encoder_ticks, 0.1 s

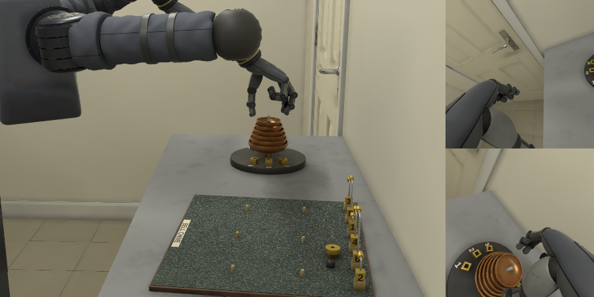R joints 96 45 -98 113 56 -79 83, 562 -173 137, 1 0 -100, 98 -19 1, 69, tips 15 5 124, 24 88 125, 6 88 125, -10 41 65, -21 39 59. L joints 95 39 -73 122 67 -99 78, 484 105 247, 0 0 -100, -100 0 0, 96, tips 15 12 123, 21 -106 124, 4 -106 125, -13 -107 122, -28 -104 102. Torso joints 692. Base. Camera -248 -1460 491, 45 85 -29, 88 -47 0
3146,2561,931,3328,2681,1154,2997,69,15,5,124,24,88,125,6,88,125,-10,41,65,-21,39,59,3125,2489,1215,3437,2805,921,2934,96,15,12,123,21,-106,124,4,-106,125,-13,-107,122,-28,-104,102,692,0,0,2048

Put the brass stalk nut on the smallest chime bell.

3155,2568,938,3334,2693,1144,2993,49,15,17,124,24,75,125,6,76,125,-10,41,65,-21,39,59,3124,2488,1215,3438,2805,920,2934,96,15,12,123,21,-106,124,4,-106,125,-13,-107,122,-28,-104,102,692,0,0,2048
